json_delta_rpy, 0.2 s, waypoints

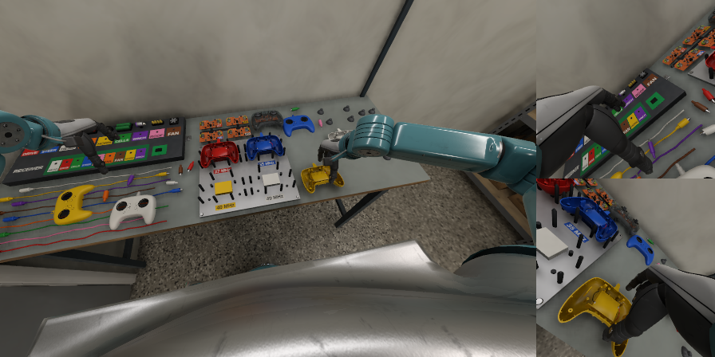R 417 -254 52, -18 -1 -98, 98 -1 -18, 55, tips 15 -1 124, 15 95 125, 6 44 74. L 529 360 142, 1 0 -100, -100 0 -1, 96, tips 15 12 123, 21 -106 124, 4 -106 125. Base. Camera 140 -13 531, 50 -10 -86, -19 -98 0

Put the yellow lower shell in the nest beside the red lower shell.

{"right": {"position": {"x": 0.6, "y": -0.1, "z": -20.2}, "grip": 0.58, "thumb": {"thumb_x": 0.0, "thumb_y": -0.3, "thumb_z": 0.0}, "index": {"index_x": 0.0, "index_y": -0.5, "index_z": 0.0}, "middle": {"middle_x": 0.0, "middle_y": 0.1, "middle_z": -0.2}}, "left": {"position": {"x": -0.2, "y": -0.1, "z": -0.2}}}
